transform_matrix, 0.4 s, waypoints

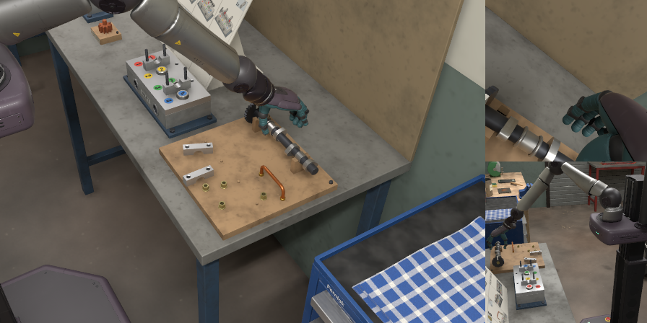R 663 -215 77, 8 0 -100, 100 -2 8, 64, tips 15 9 124, 21 89 125, 4 87 125, -13 88 122, -28 93 108. Base. Camera -12 -1066 971, 41 60 -69, 84 -53 3
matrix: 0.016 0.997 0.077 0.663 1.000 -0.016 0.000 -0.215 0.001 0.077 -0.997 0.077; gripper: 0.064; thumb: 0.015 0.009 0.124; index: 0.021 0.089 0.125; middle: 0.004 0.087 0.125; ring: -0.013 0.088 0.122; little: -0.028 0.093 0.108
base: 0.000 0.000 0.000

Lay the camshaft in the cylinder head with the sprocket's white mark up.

matrix: 0.016 0.997 0.075 0.664 1.000 -0.016 0.002 -0.215 0.003 0.075 -0.997 0.057; gripper: 0.052; thumb: 0.015 0.014 0.124; index: 0.021 0.082 0.126; middle: 0.004 0.080 0.125; ring: -0.013 0.081 0.122; little: -0.028 0.083 0.109
